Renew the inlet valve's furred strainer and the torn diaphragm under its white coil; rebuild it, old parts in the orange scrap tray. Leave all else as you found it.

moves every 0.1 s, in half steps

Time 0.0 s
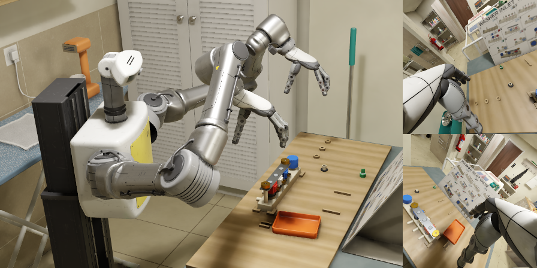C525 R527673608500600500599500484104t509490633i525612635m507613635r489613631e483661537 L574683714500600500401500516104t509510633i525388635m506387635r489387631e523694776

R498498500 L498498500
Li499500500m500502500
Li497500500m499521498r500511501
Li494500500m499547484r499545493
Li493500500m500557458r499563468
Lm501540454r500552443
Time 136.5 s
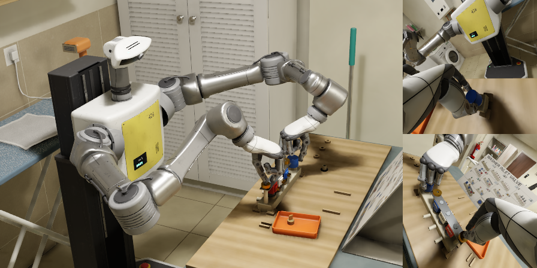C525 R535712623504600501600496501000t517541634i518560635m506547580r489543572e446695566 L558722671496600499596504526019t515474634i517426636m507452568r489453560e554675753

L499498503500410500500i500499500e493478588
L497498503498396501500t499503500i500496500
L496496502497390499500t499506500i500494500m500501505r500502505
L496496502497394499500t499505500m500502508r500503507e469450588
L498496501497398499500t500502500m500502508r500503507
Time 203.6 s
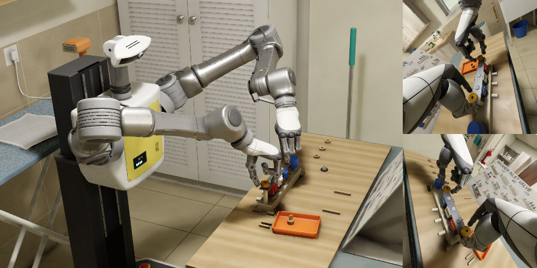C525 R532713623502600500600498508017t515528634i517574636m507547575r489545568e430641577 L551713657501600497499503600016t515472634i517426635m506453579r489456571e547656772

R499498503500594496500m499501504r500498504 L499498498499592503500m500500501e540598467
R502498504500602496500m499500502r500499503 L498500501499602503500
R500498504499610498500m500500502 L497500503501610502500
R498498505499614498500m500500502e589456583 L496498502501614502500
R495498504497612499500m500500502 L496500500502612504500
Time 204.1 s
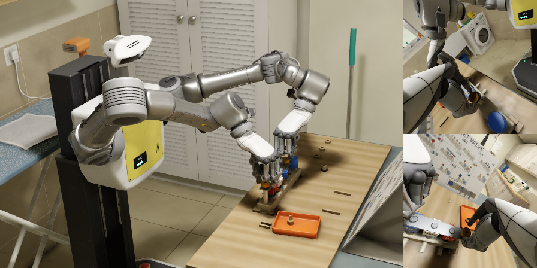C525 R533713622503600498566497425017t515527634i517574636m507547579r489544571e444634589 L551713657498600497580504560016t515472634i517426635m507453580r489456571e555675758

R497500503498596501500 L495500498503598503500
R497502503498578501500e564484572 L495502498503580501500e490504402
R497500503498554501500 L495500498503554501500
R495498504498534501500 L495498502504532498500
R496498502498516501500 L495498502504516498500
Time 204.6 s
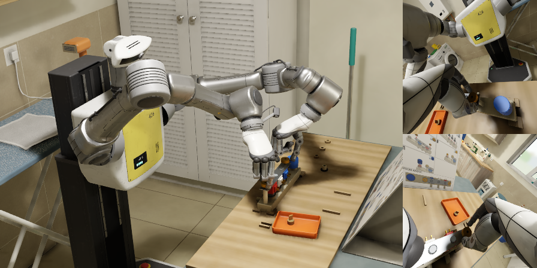C525 R532713623501600497519497402017t515527634i517574636m507547580r489544571e457629604 L551713658496600499599504512016t515472634i517426635m507453580r489456571e554678739

hold
R498500501500502500500
L498500501500500500500
hold
Rt500501500i499498500 Li499501500
R498498501500498500500t501505500i500495500 Lt501496501i500505500
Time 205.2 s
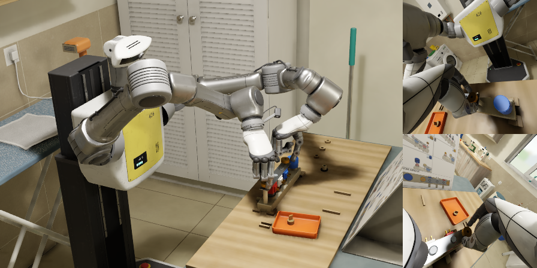C525 R532714623501600496518496402017t515528634i516574636m507547580r489544571e458629605 L551714657496600500599504511016t515472634i517426635m507453580r489456571e553678737

Ri500495500 L498498501500498500500i500505500
R497498499500496500500t500499500i500494500 L498498501500496500500t501496500i500505500
R497498499500494500500t500499500i500494500 L496498502500494500500t500500499i500505500
R497498499500490500500i501494500 L496498502500490500500t500495499i500504499
R498498501500486500500t501506499i501496499 L498498501500486500500t501489497i501508497m500500498r500500498
